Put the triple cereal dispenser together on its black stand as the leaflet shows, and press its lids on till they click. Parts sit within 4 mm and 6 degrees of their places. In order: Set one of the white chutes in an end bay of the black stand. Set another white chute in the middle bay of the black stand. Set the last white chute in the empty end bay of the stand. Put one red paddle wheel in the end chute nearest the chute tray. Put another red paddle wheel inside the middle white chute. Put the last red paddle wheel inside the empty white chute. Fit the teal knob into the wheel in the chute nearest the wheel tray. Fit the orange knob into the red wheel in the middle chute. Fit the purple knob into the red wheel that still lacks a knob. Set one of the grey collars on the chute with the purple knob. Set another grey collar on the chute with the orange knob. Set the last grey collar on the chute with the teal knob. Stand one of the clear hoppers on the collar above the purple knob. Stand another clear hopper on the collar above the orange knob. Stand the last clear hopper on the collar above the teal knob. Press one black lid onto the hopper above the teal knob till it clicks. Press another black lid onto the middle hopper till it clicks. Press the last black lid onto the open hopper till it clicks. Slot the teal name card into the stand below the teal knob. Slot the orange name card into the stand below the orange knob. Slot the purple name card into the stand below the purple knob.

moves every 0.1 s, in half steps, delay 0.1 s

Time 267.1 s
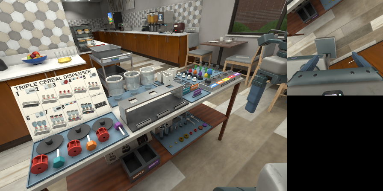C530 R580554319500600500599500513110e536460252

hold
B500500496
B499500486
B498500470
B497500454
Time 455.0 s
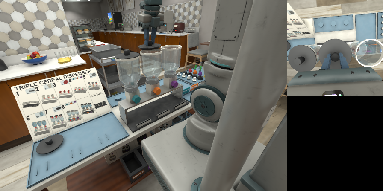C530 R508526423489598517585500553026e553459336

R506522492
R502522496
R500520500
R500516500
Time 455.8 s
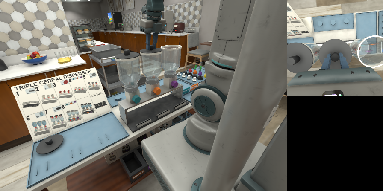C530 R509531422489598519585500553026e554459334

R500512500
R500504500
R500502500
hold
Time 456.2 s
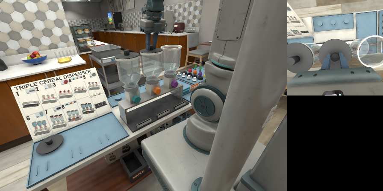C530 R509531422489598518585500553026e554459334

hold
R500502500498500499517
hold
hold
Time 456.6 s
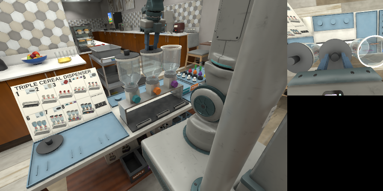C530 R509531422489598517585500553043e554459334

hold
hold
hold
R500478500
R498456499
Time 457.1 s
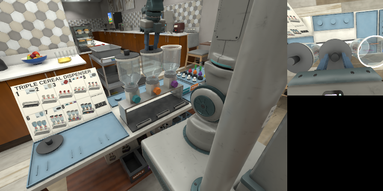C530 R509531422489598517585500553043e553459334

R485444493
R469452486
R442464474
R420476462500500500506
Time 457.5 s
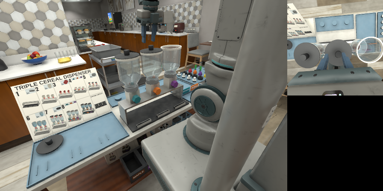C530 R505521420489598517585500553043e554459334

R405486453
R397492450
R394496448
R394498448
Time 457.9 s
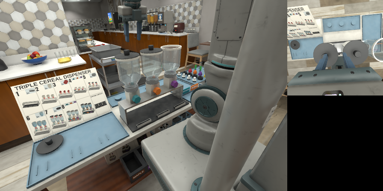C530 R486518411490598517585499553049e551459335

R394498448
R394498448
R394500448
R394502448
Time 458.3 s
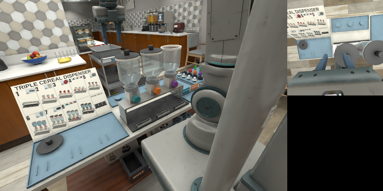C530 R465517401490598518585499553049e544459340

R393502450
R393502450
R396500449
R396500449
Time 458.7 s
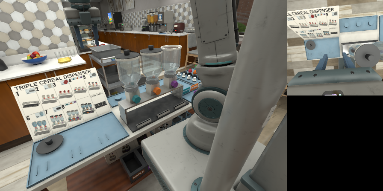C530 R443517391490598518585499553049e532462347

R396500449
R393502450
R394502448
R396506449499500502500
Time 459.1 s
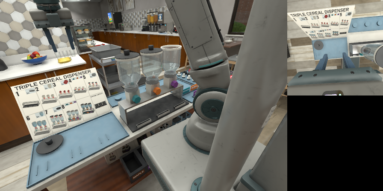C530 R422517381490598518585499553049e515468352

R397518452
R400532453
R409552458
R419570462
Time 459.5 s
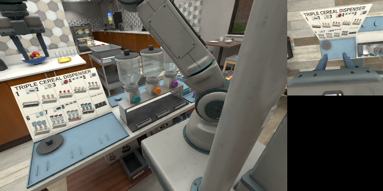C530 R401521371489598517585500553049e495479352

R433586468
R442594472
R455594478
R466592483
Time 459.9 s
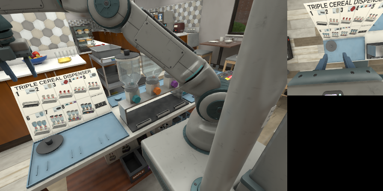C530 R387539364489598518585500553049e482491350

R473590488
R476590489
R480592491
R484594491
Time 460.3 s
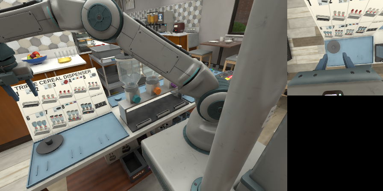C530 R382557362489598518585500553049e476497349

R488594492
R490594493
R491594496
R493594497
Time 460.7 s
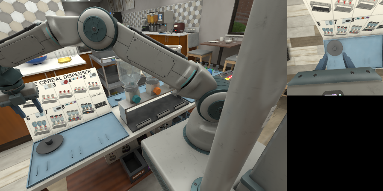C530 R379577360489598518585500553049e472503349

R495594498
R496594498
R498594499
R498590499
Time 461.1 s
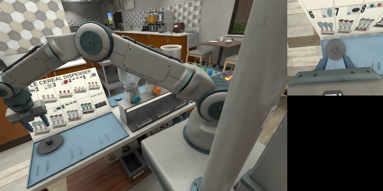C530 R378596360489598518585500553049e468510349

R501572498
R500550500
R500524500
hold
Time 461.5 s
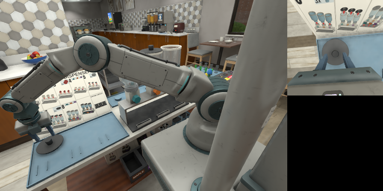C530 R378609360489598518585500553049e465517349

hold
hold
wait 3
R499516502
R498534504
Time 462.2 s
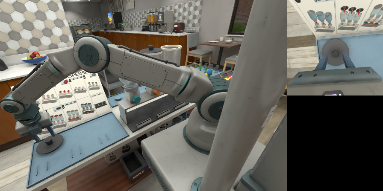C530 R378610360489598517585500553049e465517349

R500544504
R501538503
R502522501
hold
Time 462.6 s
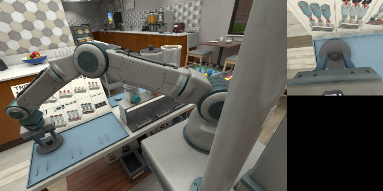C530 R377617360489598517585500553049e463521349

hold
R500498500501500498469
hold
R500500500500500500500
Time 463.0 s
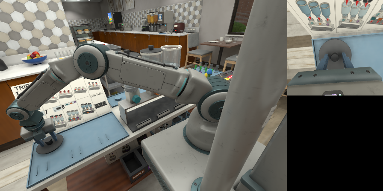C530 R377618360489598518585499553029e463522349

hold
hold
hold
R500476500
R500450500
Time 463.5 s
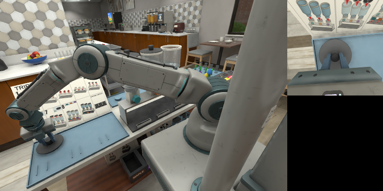C530 R377618360489598518585500553026e463522349

R500420500
R504410502
R504404502
R504404502
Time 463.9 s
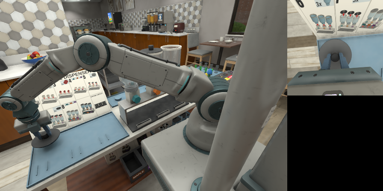C530 R378604360489598518585500553026e466515349

R504404502
R505402502
R508404506
R510404507
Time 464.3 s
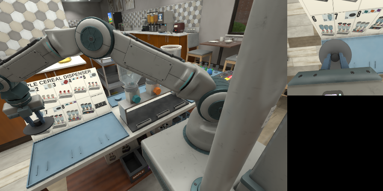C530 R378585361489598518585500553026e470507348

R512406508
R513404506
R516406507
R519406511
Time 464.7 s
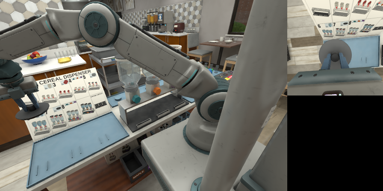C530 R380568362489598518585500553026e474500348

R522408514
R526408516
R533404519
R542402523
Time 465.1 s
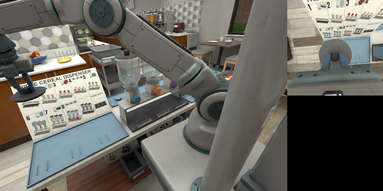C530 R384550364489598518585500553026e479494348

R553404528e545458516
R564410533
R576424540
R587438545
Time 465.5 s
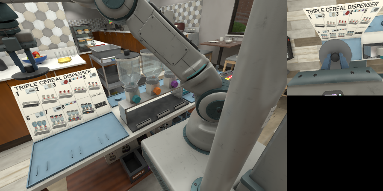C530 R395528370489598518585500553026e488485351

R596460549
R601478554
R603492554
R603494554
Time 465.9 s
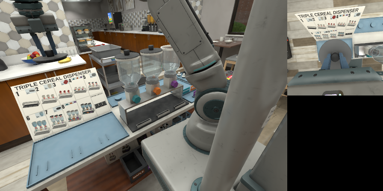C530 R414520379489598518585500553026e506473353

R605496555
R605496555
R605498555
R603498554
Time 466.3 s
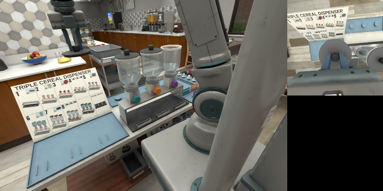C530 R435519391489598518585500553026e523465351

R603496554
R603496554
R605496555
R604498557
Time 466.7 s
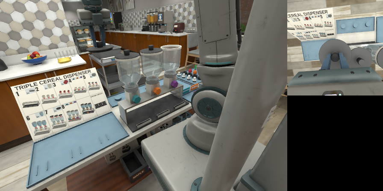C530 R456519401489598517585500553026e537461346

R604498557
R605498555
R605496555
R605496555
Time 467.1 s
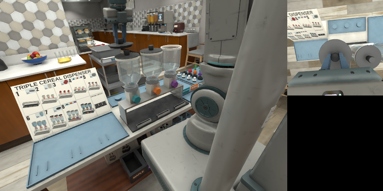C530 R477518412489598517585500553026e545459341

R603498554
R605498555
R605498555
R604498557
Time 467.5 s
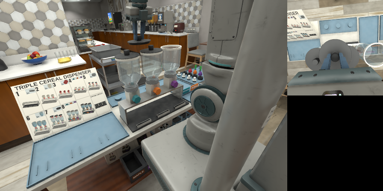C530 R498518423489598517585500553026e549459339

R604500557
R603502554
R601504554
R594506549
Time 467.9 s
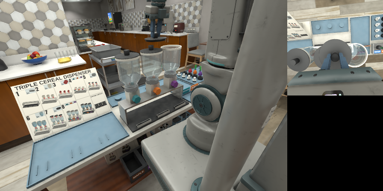C530 R516518433489598517585500553026e550459341

R576510540
R557514530
R530520516
R511524505
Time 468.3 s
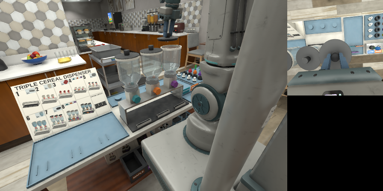C530 R535520442489598517585500553026e550460346

R500518500
hold
R500500500
hold
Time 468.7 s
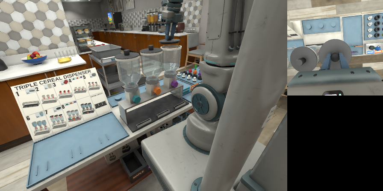C530 R536523443489598517585500553026e550460347

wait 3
R503508493
R509518484
R511522481501500498500
R509520484
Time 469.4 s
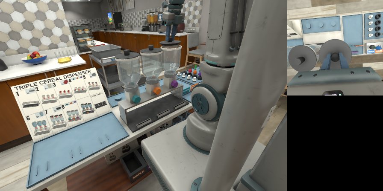C530 R537525442489598517585500553026e550460345

R504520491
R503522497
R502520501
R500518500
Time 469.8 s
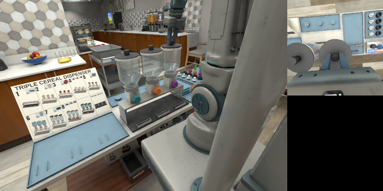C530 R538530440490598517585499553026e551459343

R500520500
R500524500
R500526500
R502522501
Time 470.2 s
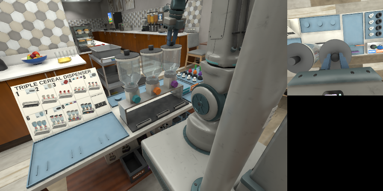C530 R538530440490598518585499553026e551459343

R500514500
R500504500
R500502500
hold
